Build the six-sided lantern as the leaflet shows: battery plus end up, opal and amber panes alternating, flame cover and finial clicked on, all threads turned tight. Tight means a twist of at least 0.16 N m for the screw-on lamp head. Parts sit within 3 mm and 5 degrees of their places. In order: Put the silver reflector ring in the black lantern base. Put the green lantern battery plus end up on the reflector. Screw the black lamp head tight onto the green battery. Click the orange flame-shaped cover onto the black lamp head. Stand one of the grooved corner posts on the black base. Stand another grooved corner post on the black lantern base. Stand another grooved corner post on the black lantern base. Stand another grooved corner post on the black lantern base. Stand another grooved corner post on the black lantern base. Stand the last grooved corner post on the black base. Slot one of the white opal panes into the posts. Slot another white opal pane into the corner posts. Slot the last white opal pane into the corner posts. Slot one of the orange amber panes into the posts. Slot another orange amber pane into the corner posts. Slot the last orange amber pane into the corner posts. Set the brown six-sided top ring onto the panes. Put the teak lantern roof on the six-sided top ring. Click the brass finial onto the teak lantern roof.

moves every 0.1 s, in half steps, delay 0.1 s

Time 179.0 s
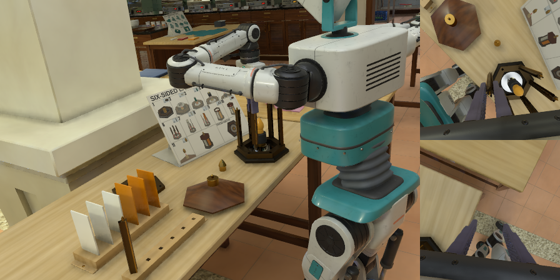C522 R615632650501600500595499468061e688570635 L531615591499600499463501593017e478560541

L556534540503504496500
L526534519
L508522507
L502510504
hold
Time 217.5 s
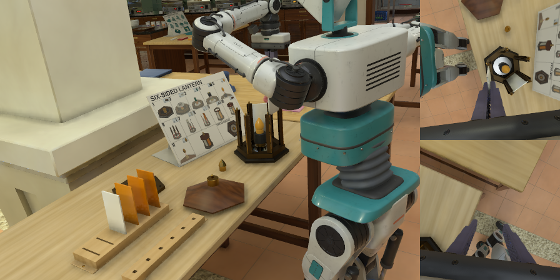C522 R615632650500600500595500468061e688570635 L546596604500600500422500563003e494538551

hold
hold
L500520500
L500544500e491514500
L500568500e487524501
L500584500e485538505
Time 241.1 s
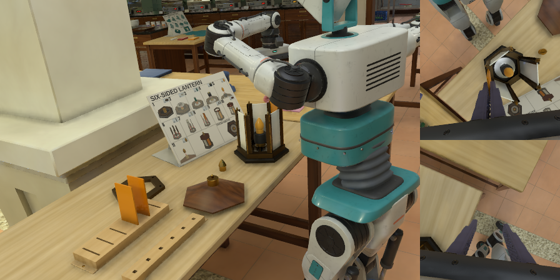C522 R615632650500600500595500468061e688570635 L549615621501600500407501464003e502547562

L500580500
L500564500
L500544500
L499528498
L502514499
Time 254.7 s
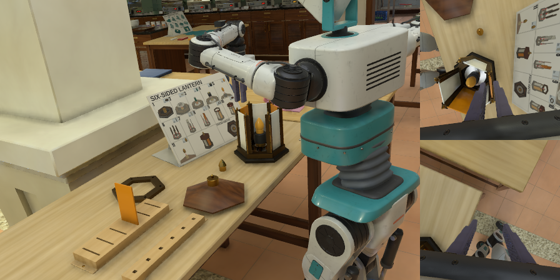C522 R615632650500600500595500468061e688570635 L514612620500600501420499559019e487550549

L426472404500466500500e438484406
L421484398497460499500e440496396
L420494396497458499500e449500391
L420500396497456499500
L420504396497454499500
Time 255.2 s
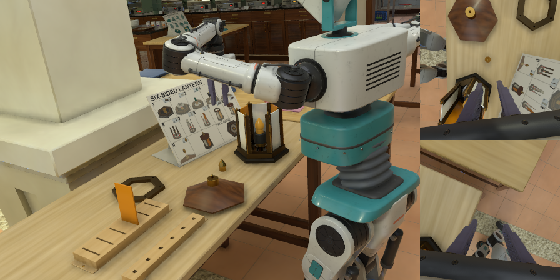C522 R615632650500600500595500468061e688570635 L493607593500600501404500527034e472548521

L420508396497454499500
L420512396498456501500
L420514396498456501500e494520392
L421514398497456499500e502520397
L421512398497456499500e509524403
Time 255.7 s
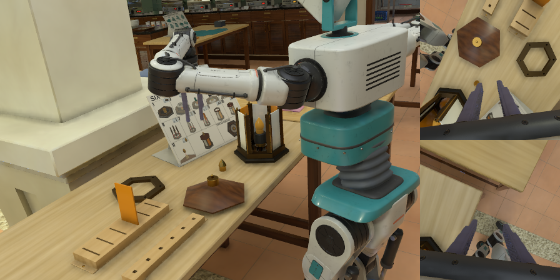C522 R615632650500600500595500468061e688570635 L474610567500600501401500489034e468553496

L421510398498456501500e516526406
L421508398498456501500
L421508398498456501500
L421508398498456501500
L421510398498456501500
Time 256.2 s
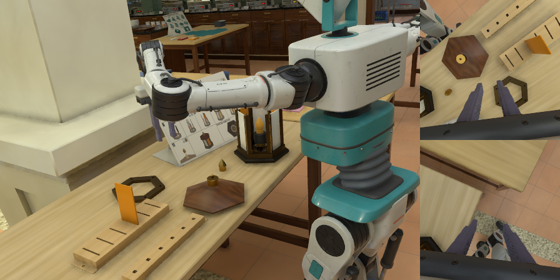C522 R615632650500600500595500468061e688570635 L450613537500600501416501445034e474562467

L421514398498456501500
L421518398498456501500
L423526402498462501500
L426536409499470503500
L443550430499482503500
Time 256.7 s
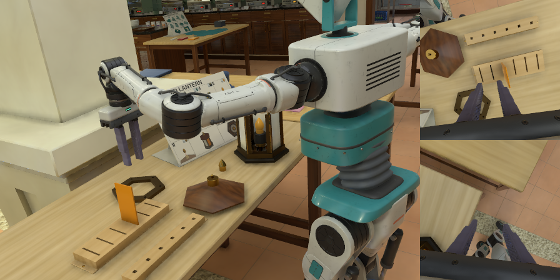C522 R615632650500600500595500468061e688570635 L429619510501600500442501419034e479568457

L463560454499490503500
L482570480
L493574494
L498560501
L501540502
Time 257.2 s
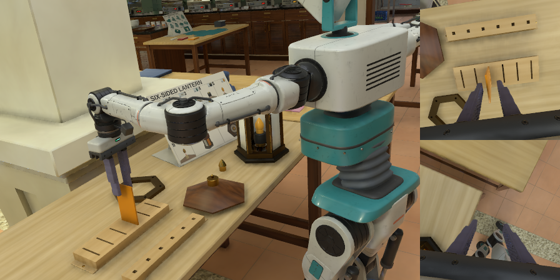C522 R615632650500600500595500468061e688570635 L424637503500600500446500416034e481569455

L501518502
hold
L500500500
hold
L500500500500500500466
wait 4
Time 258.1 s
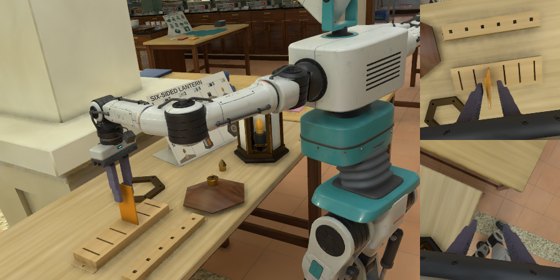C522 R615632650500600500595500468061e688570635 L424639503500600500446500416026e481570454

hold
hold
hold
L500478500
L501456502
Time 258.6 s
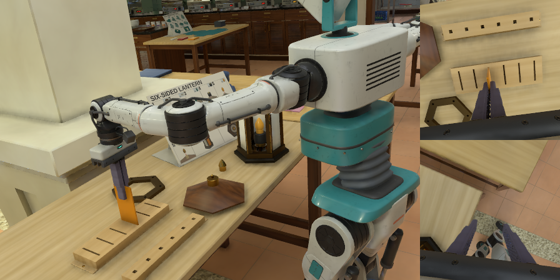C522 R615632650500600500595500468061e688570635 L424637504500600500445500416003e481570454

L504438505
L515432513
L538436538499498498500
L563446563499496498500
L580458580500492500500
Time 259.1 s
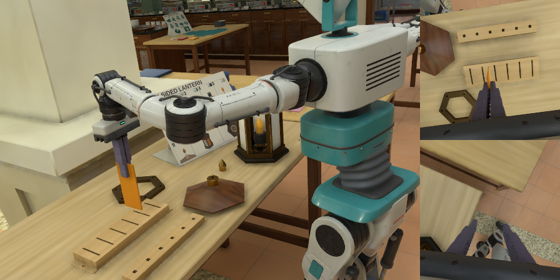C522 R615632650500600500595500468061e688570635 L432621511500600500447500415003e480568456

L589466586502488499500
Re500502500 L594472586501488497500e482482528
L595474588501488497500e480474538
L595472588501488497500
L596470587501488497500
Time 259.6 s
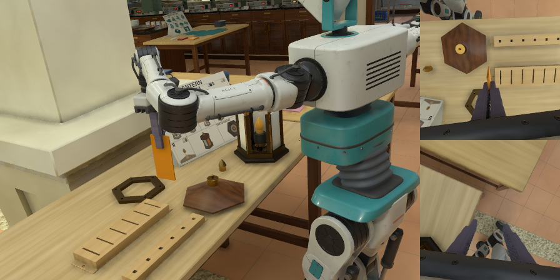C522 R615632650500600500595500468061e688570635 L456612535499600500457499410003e475563464

L597468585501488497500
L597466585501488497500e477458573
L597466585501488497500e481452582
L597466585501488497500e487450590
L597464585501488497500
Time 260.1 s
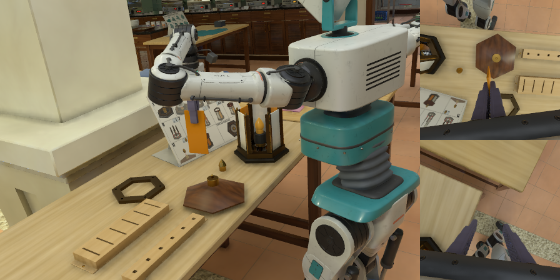C522 R615632650501600500595500468061e688571635 L483603557499600499467499406003e469552485

L597462585502486499500
L597464585502486499500
L599462584503488496500e524446603
L598462582503488496500
L597466583502488499500
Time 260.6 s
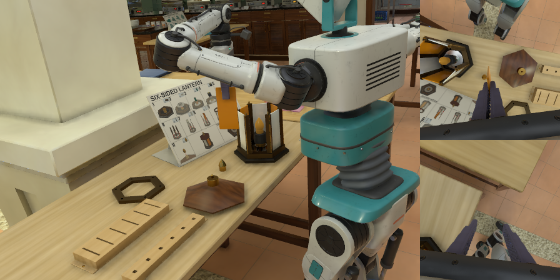C522 R615632650501600500595500468061e688571635 L509593579500600499478499402003e474537514

L595474584502490499500
L586482579502494499500
L564492561e544480565
L541500540
L519502522
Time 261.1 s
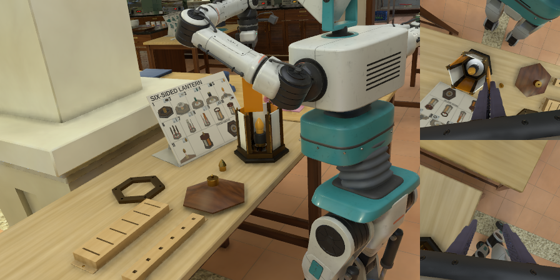C522 R615632650500600500595500468061e688571635 L529589597499600499483499401003e487531536

L507502510
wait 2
L500500500
hold
L500500500500498500500
L500504500
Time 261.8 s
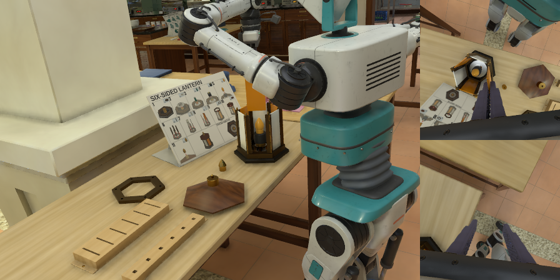C522 R615632650500600500595500468061e688571635 L530589598500600500484500401003e487531537

L500510500
L499512498
L499512498
L500510500
L500510500
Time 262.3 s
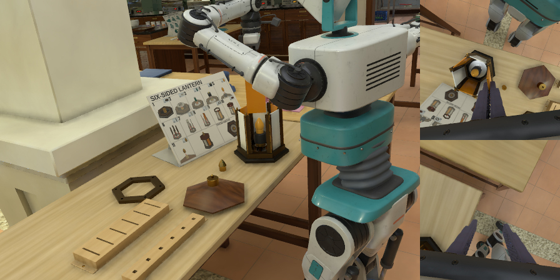C522 R615632650500600500595500468061e688571635 L530592598500600500484500401003e487532537

L500510500
L500508500
L500508500
L500510500
L500510500
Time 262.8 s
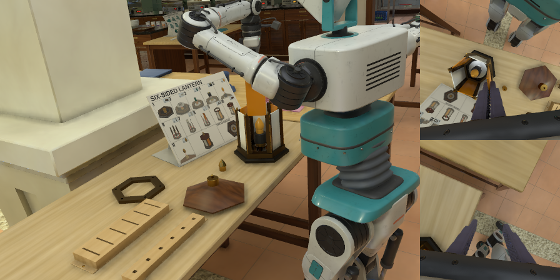C522 R615632650500600500595500468061e688571635 L530595598500600500484500401003e486533537

hold
hold
hold
L500520500
L500544500
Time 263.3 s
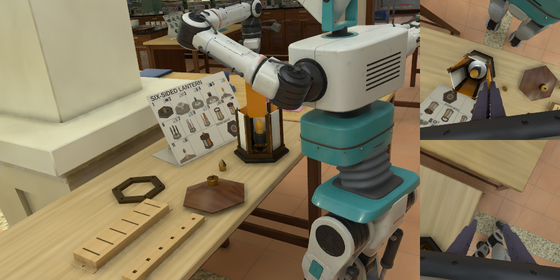C522 R615632650500600500595500468061e688571635 L530597598500600500484500401003e485534538

L500568500
L500584500e489532510
L500594500e490534511
L500592500e490538511
L500578500e493536512
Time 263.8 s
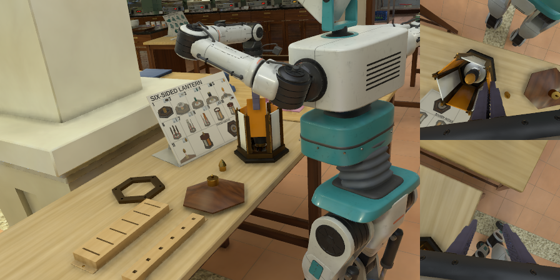C522 R615632650500600500595500468061e688571635 L530620598500600500484500401003e483543540

L500562500e495528509
L500544500e497522508
L500530500e498514505
L500514500
L500504500
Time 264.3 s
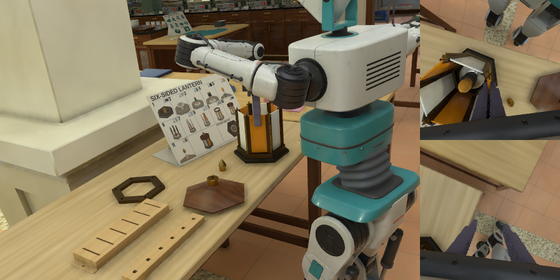C522 R615632650500600500595500468061e688570635 L530631598500600500484500401003e482548542

hold
hold
L500500500500500500515
hold
hold
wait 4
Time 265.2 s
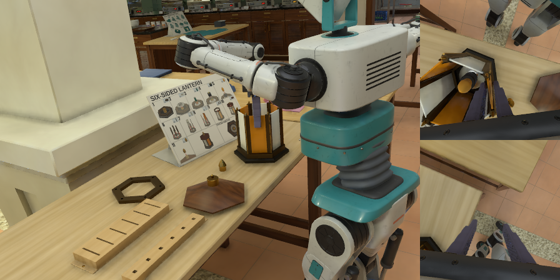C522 R615632650500600500595500468061e688570635 L530631598500600500484500401018e482548542

hold
hold
L500478500
L500454500
L497434499
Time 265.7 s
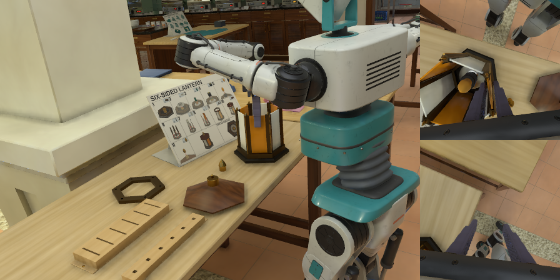C522 R615632650500600500595500468061e688570635 L530628598500600500484500401018e482546541

L489428496499502498534
L460436490499506498500
L429452480500512500500e477486447
L400480472498522501500e467504434
L384504466498530501500e460526428
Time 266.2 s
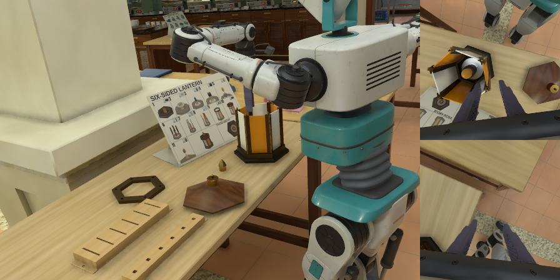C522 R615632650500600500595500468061e688571635 L519612595500600501477501403052e477542529

L380530466500534500500e461536428
L383548467500534500500
L388558469499534503500
L390564468499536503500
L390564468501536502500
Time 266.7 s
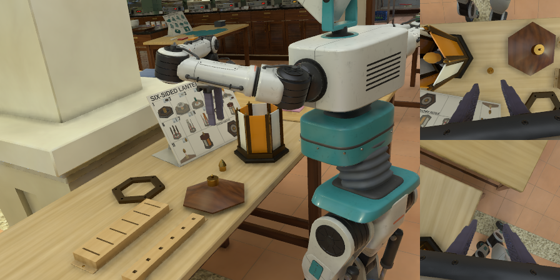C522 R615632650500600500595500468061e688571635 L490621587501600500451500413052e469552515

L390564468501534502500e489532459
L391562470499534503500e494526468
L389562471499536503500e495530476
L388562469501536502500e496530482
L391564470501534502500
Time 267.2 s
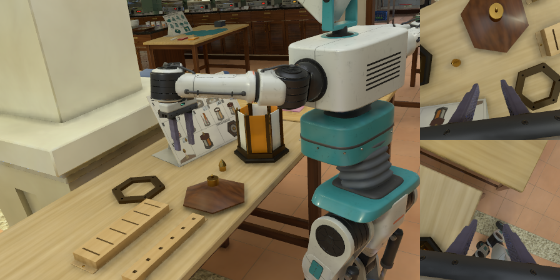C522 R615632650500600500595500468061e688571635 L457640578501600500423500436052e466563504

L400568472501530502500
L414572477501524502500
L442564485501514502500
L471550496
L490526502
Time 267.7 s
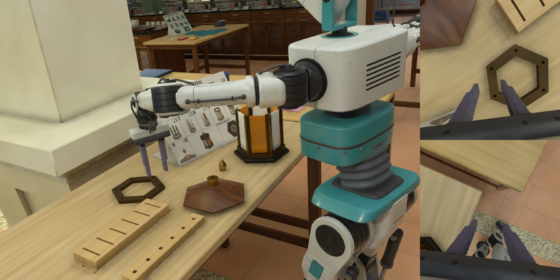C522 R615632650500600500595500468061e688571635 L435658571501600500411501454052e466572506

hold
L501500502
hold
hold
hold
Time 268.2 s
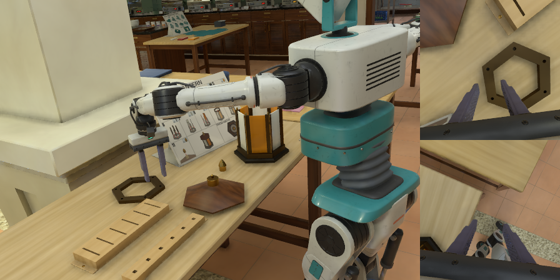C522 R615632650500600500595500468061e688571635 L434660571500600500411500454052e466573506

L501498502
hold
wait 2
L501514502
L499528503498502501500
L498532501
